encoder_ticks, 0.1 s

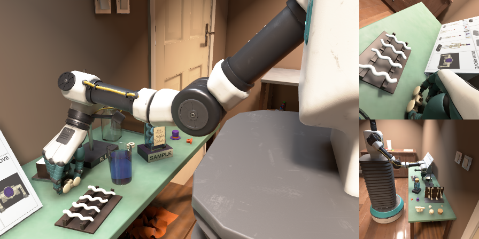R joints 38 5 60 37 -88 -87, 556 -195 17, 10 -8 -99, 11 99 -7, 23, tips 15 24 124, 15 79 125, 6 44 73, -10 40 65, -22 39 59. Torso joints 359. Base. Camera 88 331 427, 31 -89 -34, -94 -34 2
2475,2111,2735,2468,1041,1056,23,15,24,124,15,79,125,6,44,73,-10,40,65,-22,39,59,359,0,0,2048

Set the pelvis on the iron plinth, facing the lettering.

2474,2109,2735,2458,1040,1058,7,15,31,122,16,66,123,6,44,70,-10,40,62,-21,39,57,358,0,0,2048
